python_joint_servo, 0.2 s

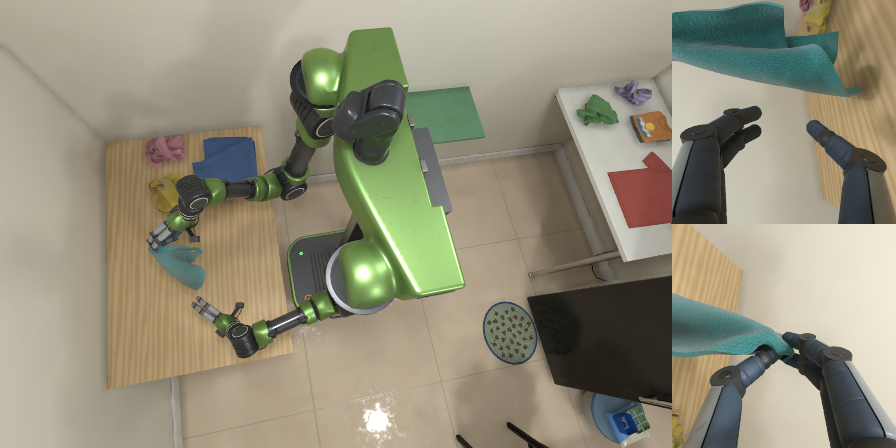R joints -17 10 123 6 -105 -9, 600 -23 451, 81 45 -38, 33 19 93, 0, tips 0 -8 145, 12 6 147, -12 4 146. L joints 14 -10 103 33 -75 -63, 534 151 252, 69 -70 -21, -15 14 -98, 49, tips 0 34 145, 12 -33 146, -12 -33 147. Torso joints 818. Base. Camera 210 297 1524, -14 -27 -95, -98 19 9
right.servo_j([-0.297, 0.169, 2.151, 0.098, -1.841, -0.165])
right.gripper.move(0.000)
right.move_thumb(0.000, -0.008, 0.145)
right.move_index(0.012, 0.006, 0.147)
right.move_middle(-0.012, 0.004, 0.146)
left.servo_j([0.240, -0.169, 1.804, 0.583, -1.304, -1.094])
left.gripper.move(0.049)
left.move_thumb(0.000, 0.034, 0.145)
left.move_index(0.012, -0.033, 0.146)
left.move_middle(-0.012, -0.033, 0.147)
torso.move(0.818)
base.move(0.000, 0.000, 0.000)

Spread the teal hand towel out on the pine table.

right.servo_j([-0.297, 0.169, 2.151, 0.097, -1.840, -0.166])
right.move_thumb(0.000, 0.023, 0.124)
right.move_index(0.012, -0.020, 0.132)
right.move_middle(-0.012, -0.019, 0.132)
left.gripper.move(0.050)
